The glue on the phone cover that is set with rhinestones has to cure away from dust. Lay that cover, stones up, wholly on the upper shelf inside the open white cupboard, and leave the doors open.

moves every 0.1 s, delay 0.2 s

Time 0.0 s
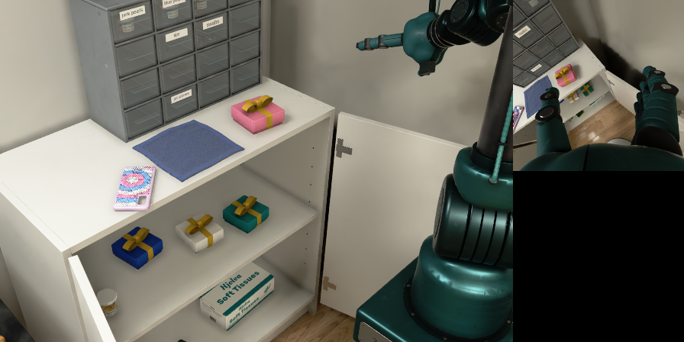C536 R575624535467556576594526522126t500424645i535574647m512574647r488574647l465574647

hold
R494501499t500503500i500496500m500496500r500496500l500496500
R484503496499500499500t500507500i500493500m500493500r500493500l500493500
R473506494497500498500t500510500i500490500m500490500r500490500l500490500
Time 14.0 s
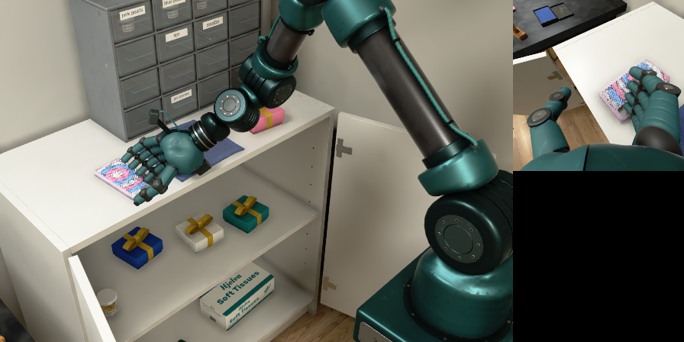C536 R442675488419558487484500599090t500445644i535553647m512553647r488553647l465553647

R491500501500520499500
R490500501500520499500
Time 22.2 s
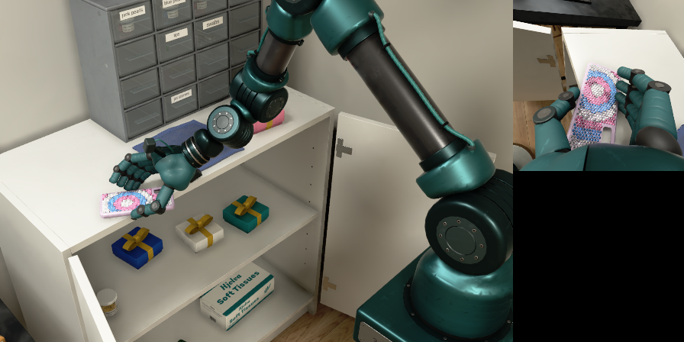C536 R439680482419557486462468586056t500461644i535535647m512535647r488535647l465542647

R500492500t500502500l500493500
R500492500t500501500i500501500m500501500r500501500
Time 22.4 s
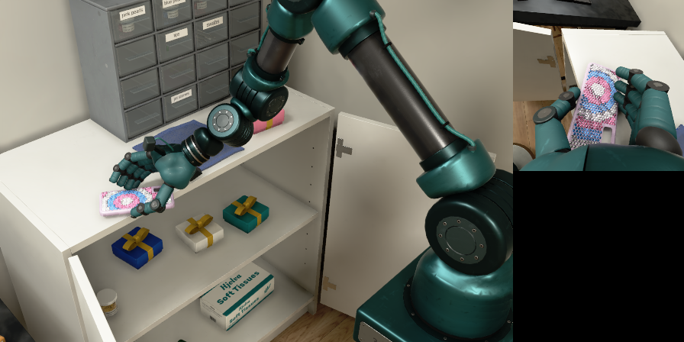C536 R439679482419557486462468586054t500461644i535533647m512533647r488533647l465542647

R500493500t500501500l500494500
R500495500t500501500i500502500m500502500r500502500
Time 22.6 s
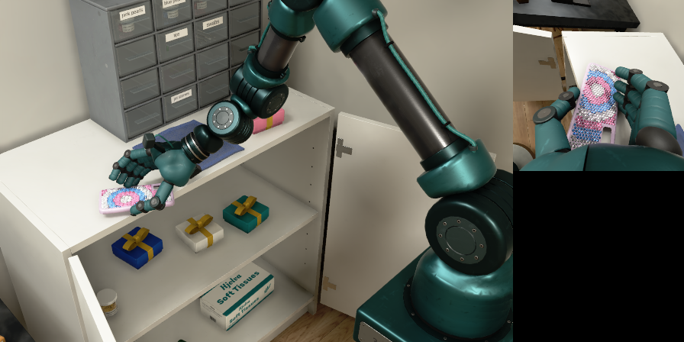C536 R439677482419557486462468586055t500460644i535533647m512533647r488533647l465542647

Rt500501500
R500499500
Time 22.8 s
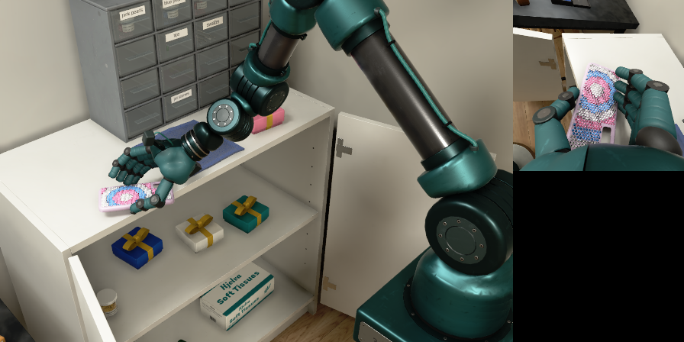C536 R439676482419557486462468586056t500459644i535533647m512533647r488533647l465542647

hold
hold
R505495496t500501500
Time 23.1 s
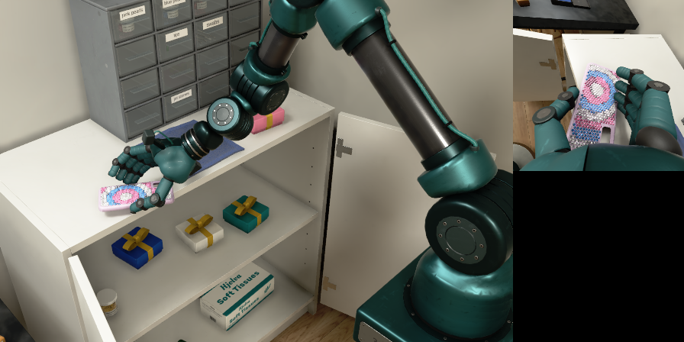C536 R439676482419557486462468586058t500458645i535534647m512534647r488534647l465541647

R512491491500499500500
R520487485
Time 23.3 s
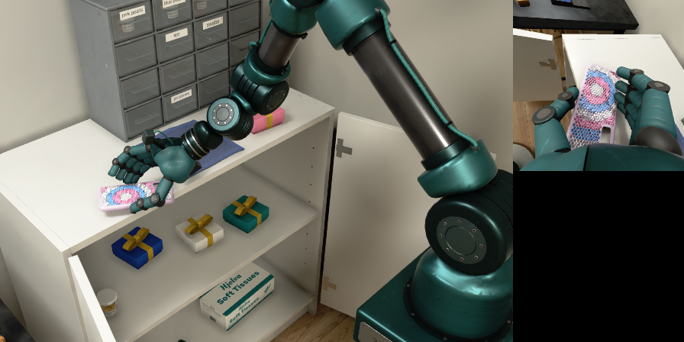C536 R440675482419557486462468586058t500458645i535534647m512534647r488534647l465541647

R526488481500499500500
R532492477500498500500
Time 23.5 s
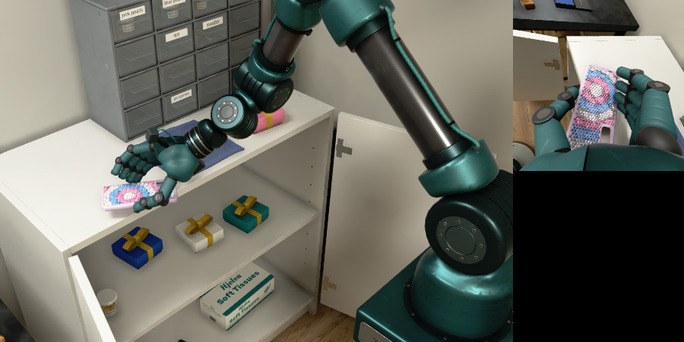C536 R443673479419557485461468586058t500458645i535534647m512534647r488534647l465541647

R537498474500498500500
R536508475t500502500
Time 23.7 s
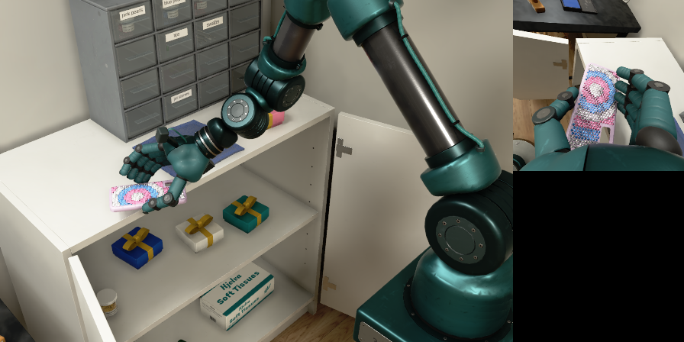C536 R450671475419557484460467586058t500457645i535534647m512534647r488534647l465541647

R531516480500499500500
R524527487
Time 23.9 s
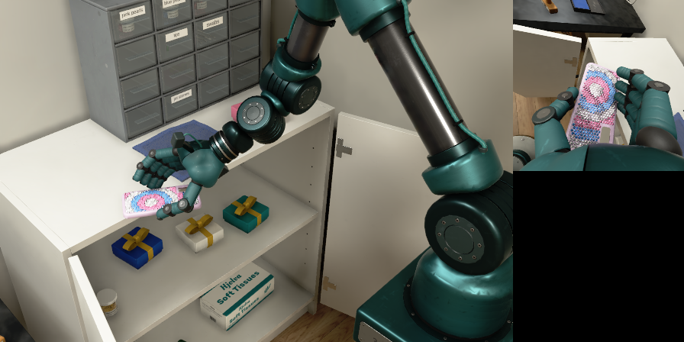C536 R457672469419557484460467585058t500457645i535534647m512534647r488534647l465541647

R518534493
R512544501499500499500t500503500
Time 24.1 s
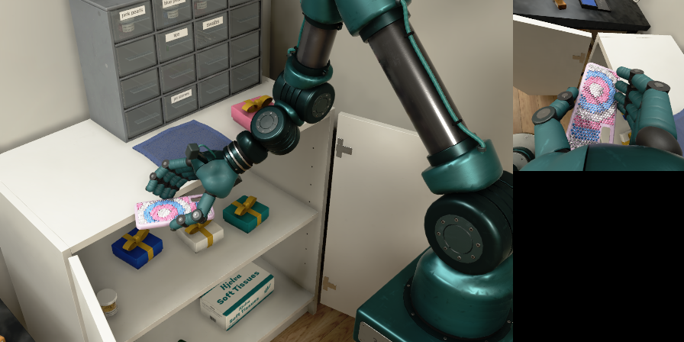C536 R463677466419557484459467585058t500457645i535534647m512534647r488534647l465541647

R506551507499501499500
R500554513500502500500
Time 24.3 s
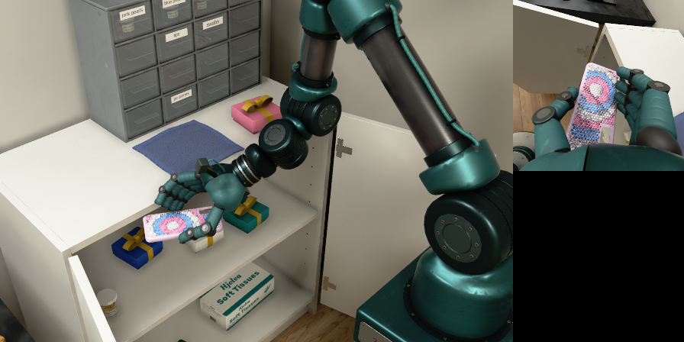C536 R465685466420557483459468585058t500457645i535534647m512534647r488534647l465541647

R496555516500502500500
R492554520500502500500
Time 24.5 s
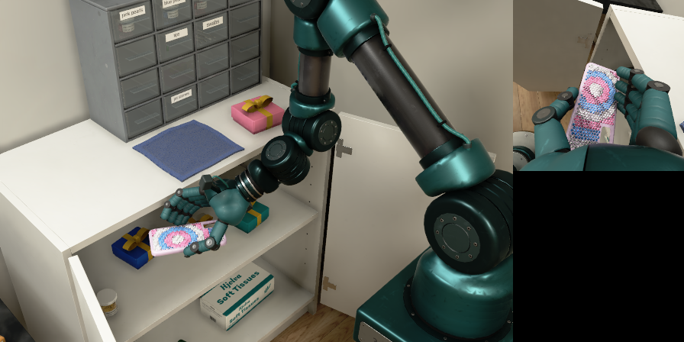C536 R466696468420557484460468586058t500457645i535534647m512534647r488534647l465541647

R489553523500502500500
R486551525500503500500
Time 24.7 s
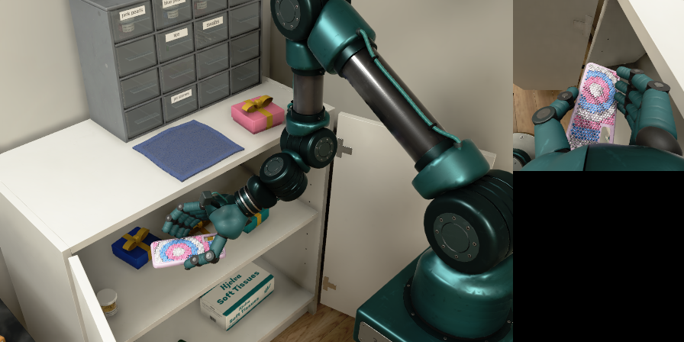C536 R464707472419557485461468586058t500457645i535534647m512534647r488534647l465541647

R483549528
R481546529501502501500
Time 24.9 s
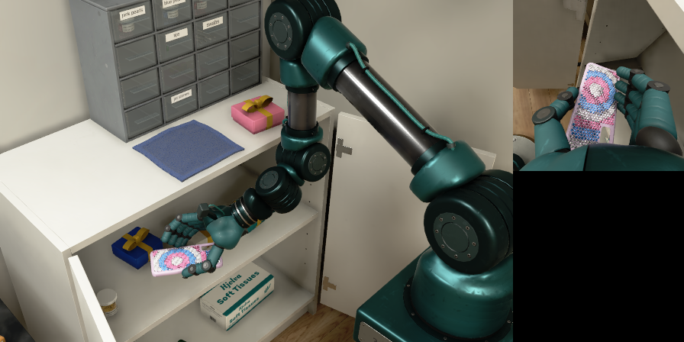C536 R461718477419557486463468587058t500457645i535534647m512534647r488534647l465541647

R480544531
R478543533500502500500
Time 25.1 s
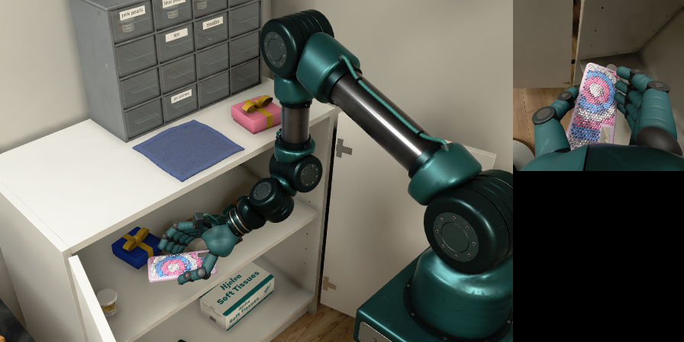C536 R458725482419557487463468587058t500457645i535534647m512534647r488534647l465541647

R476540534
R474538535
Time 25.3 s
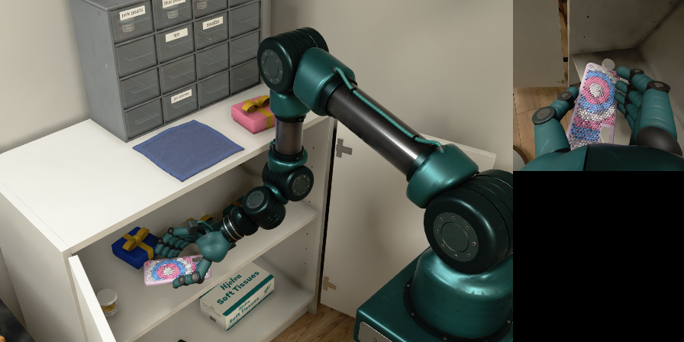C536 R453736490418557488464468588058t500457645i535534647m512534647r488534647l465541647

R474536534
R476532530
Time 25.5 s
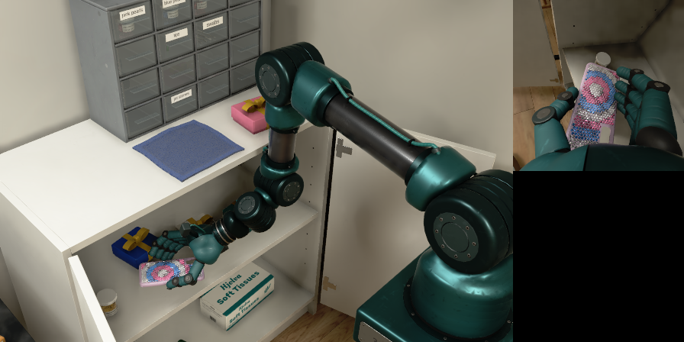C536 R448745497418557488465468588058t500457645i535534647m512534647r488534647l465541647

R479529526
R483528520501501499500t500502500
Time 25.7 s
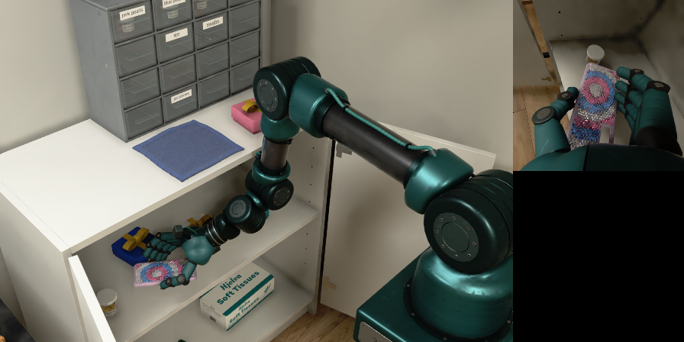C536 R443751503418557488465468588058t500457645i535534647m512534647r488534647l465541647

R487527513
R492524507500500499500
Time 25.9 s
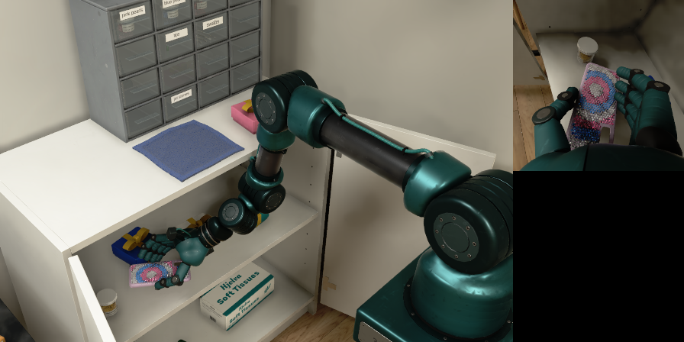C536 R439757508419557488465468588058t500457645i535534647m512534647r488534647l465541647

R496520504498500500500
R498516502498500500500t500503500
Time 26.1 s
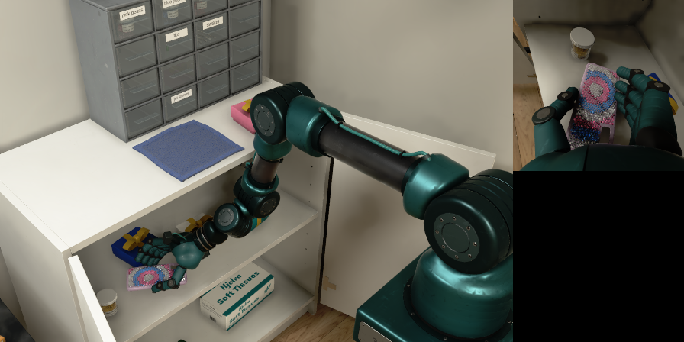C536 R437763510419558488464468588058t500457645i535534647m512534647r488534647l465541647

R500513501498501500500
R500507501
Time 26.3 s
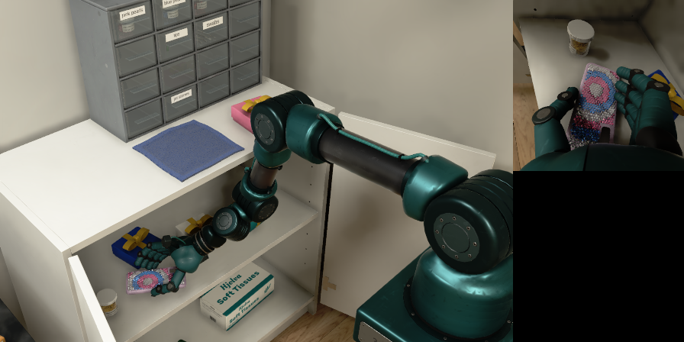C536 R437766510419557487464470588058t500457645i535534647m512534647r488534647l465541647

R501503500
hold
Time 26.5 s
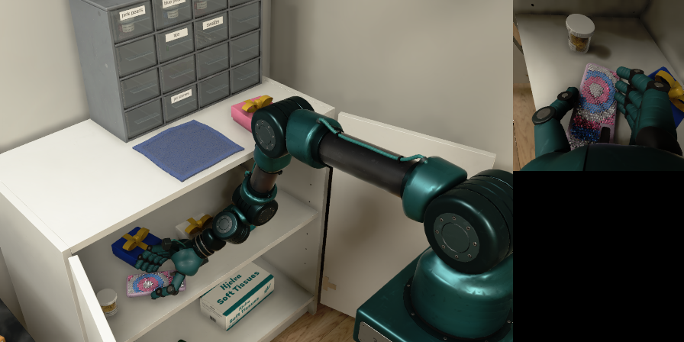C536 R437768510419557487465471589058t500457645i535534647m512534647r488534647l465541647

hold
Rt500502500
R500500500499500500500t500501500l500498500
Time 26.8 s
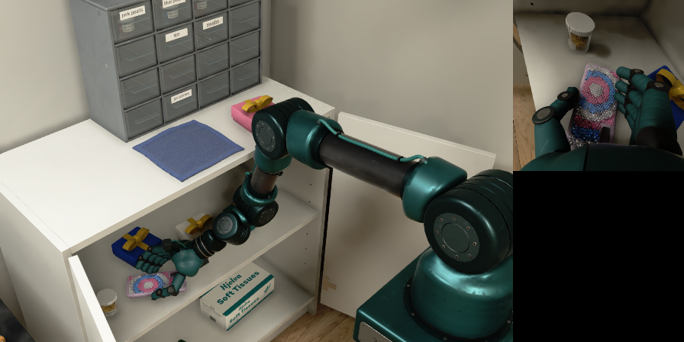C536 R437768510419557487465471589058t500458645i535534647m512534647r488534647l465541647

R500500500498501499500t500499500l500500501
R500500500498501499500l500501500
R499500500498502500500t500499500i500501500m500501500r500501500
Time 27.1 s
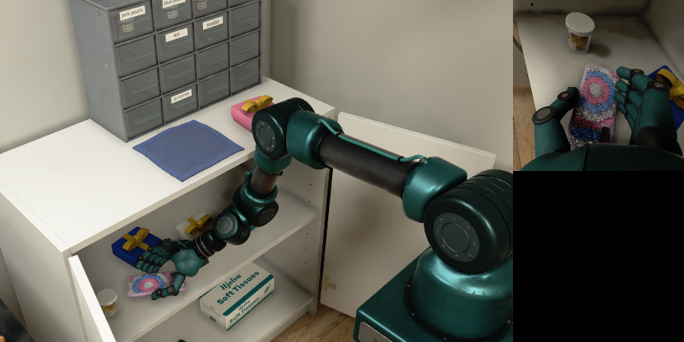C536 R437768510419557486465472589058t500457645i535534647m512534647r488534647l465541647

R500500501498502500500
R500500501498501500500i500502500m500502500r500502500
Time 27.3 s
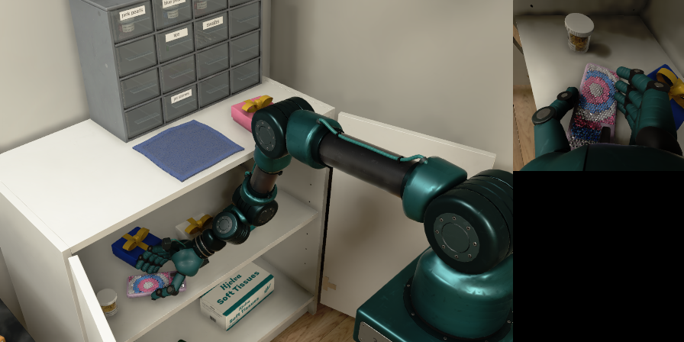C536 R437768510419557487466473590059t500457645i535534647m512534647r488534647l465542647

R500497501498501499500t500497500i500504500m500504500r500504500l500503500
R500492500t500493500i500509500m500509500r500509500l500508500
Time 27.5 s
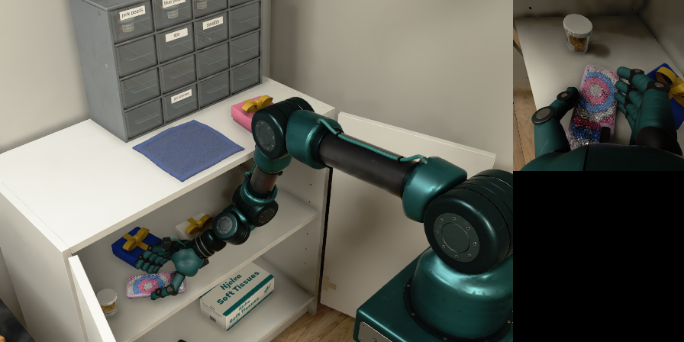C536 R437768510419557487467474591060t500457645i535535647m512535647r488535647l465542647

R500486499499501500500t500490500i500513500m500513500r500513500l500511500
R502482499499501500500t500488500i500514500m500514500r500514500l500511500
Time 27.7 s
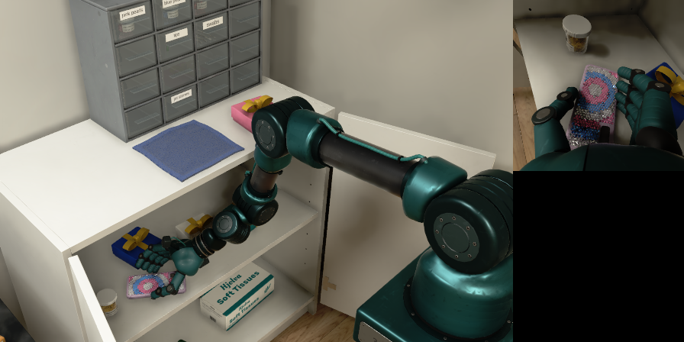C536 R437766510419558487468475591064t500455645i535538647m512538647r488538647l465544647

R507482497499501500500t500492500l500506500
R514486495499502500500t500496500l500502500
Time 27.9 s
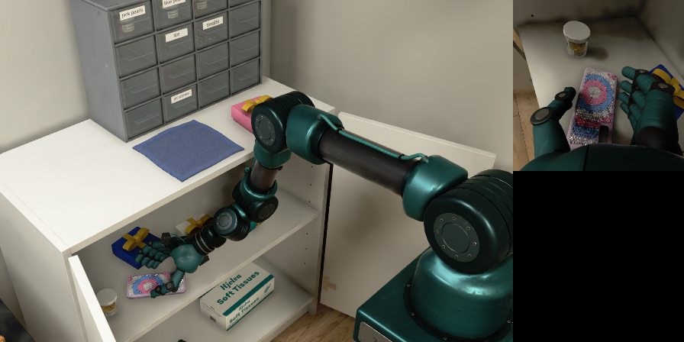C536 R437764510419557487468476592075t500451645i535544647m512544647r488544647l465550647

R522490491l500499500
R529492488500502500500
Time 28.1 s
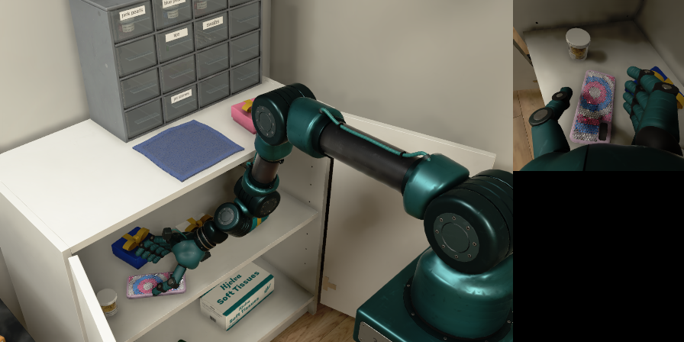C536 R440759509419557488470477592087t500446645i535551647m512551647r488551647l465554647

R535491486500502500500
R541489484500503500500
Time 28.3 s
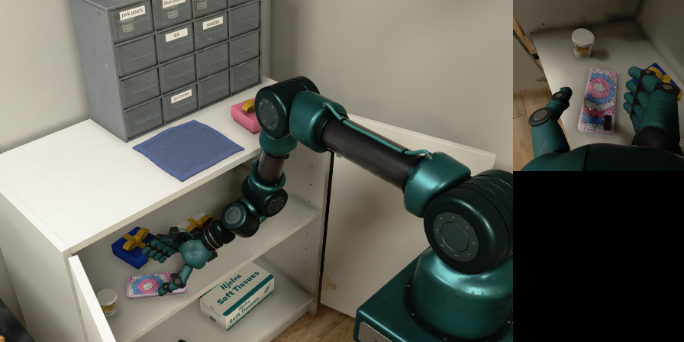C536 R444758508419557489470477593087t500446645i535552647m512552647r488552647l465553647

R544485483
R545483484
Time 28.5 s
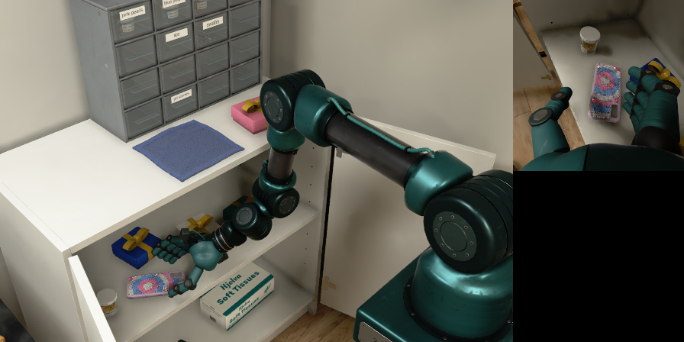C536 R454756504419557491473476593087t500446645i535552647m512552647r488552647l465553647

R545481485
R543480486
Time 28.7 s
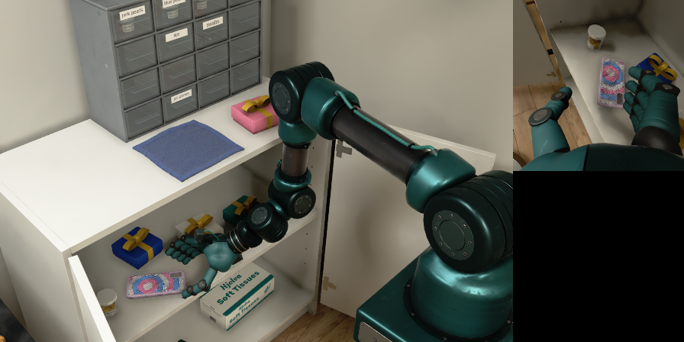C536 R460753501418557492474476593087t500446645i535552647m512552647r488552647l465553647

R538482487
R533484489
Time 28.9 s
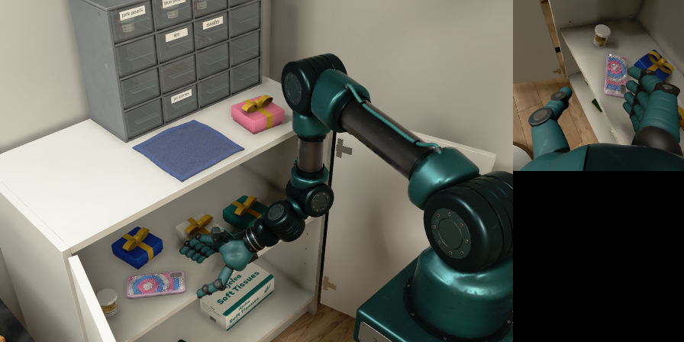C536 R472748497419557492474476593087t500446645i535552647m512552647r488552647l465553647

R527487491
R521490493
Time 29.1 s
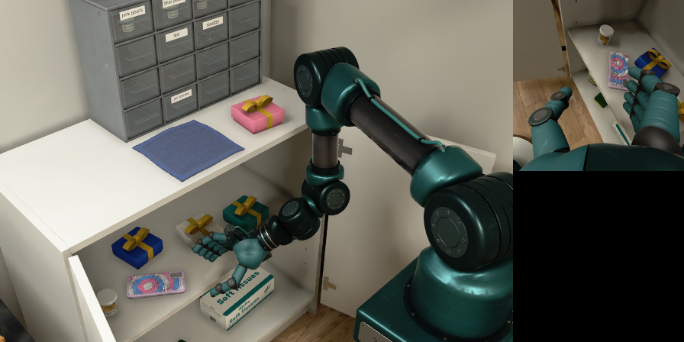C536 R479745495419557492474476593087t500446645i535552647m512552647r488552647l465553647

R513494495500500500500
R507497497
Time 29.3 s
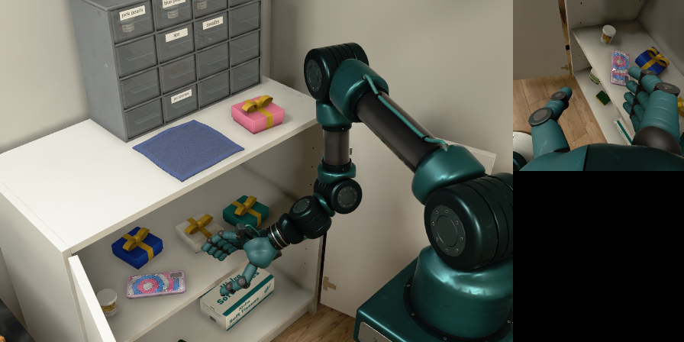C536 R483742493418557492474476593087t500446645i535552647m512552647r488552647l465553647

R503499499
R501499500
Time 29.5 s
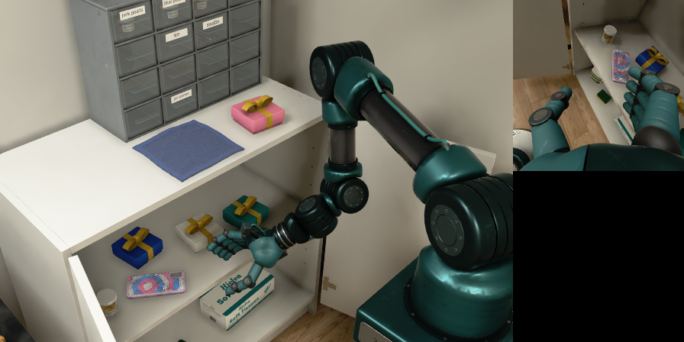C536 R485742493418557492474476593087t500446645i535552647m512552647r488552647l465553647

hold
hold
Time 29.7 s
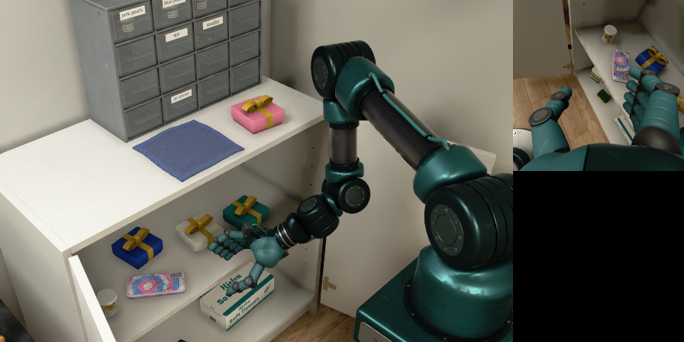C536 R485741493418557492474476593087t500446645i535552647m512552647r488552647l465553647

hold
hold
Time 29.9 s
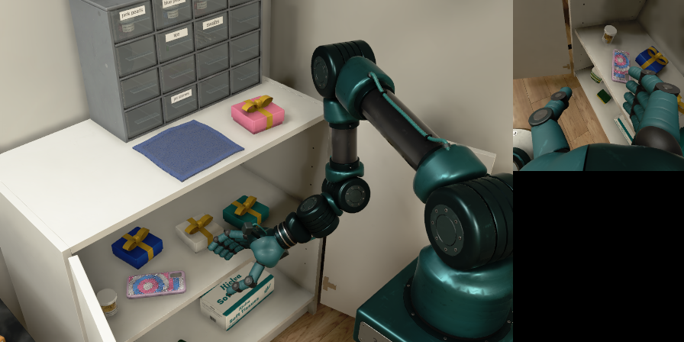C536 R485741493418557492474476593087t500446645i535552647m512552647r488552647l465553647

hold
hold
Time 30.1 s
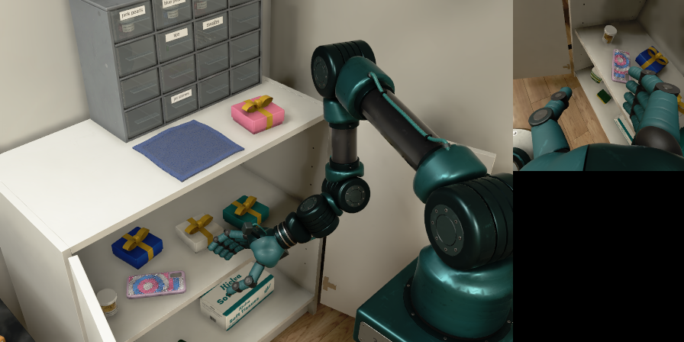C536 R485741493418557492474476593087t500446645i535552647m512552647r488552647l465553647

hold
hold
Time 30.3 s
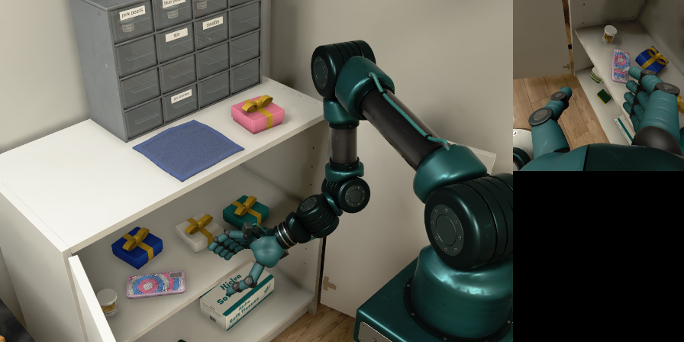C536 R485741493418557492474476593087t500446645i535552647m512552647r488552647l465553647

hold
hold
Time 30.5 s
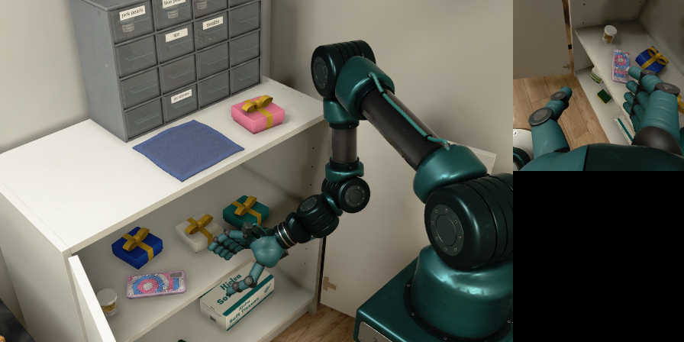C536 R485741493418557492474476593087t500446645i535552647m512552647r488552647l465553647

done
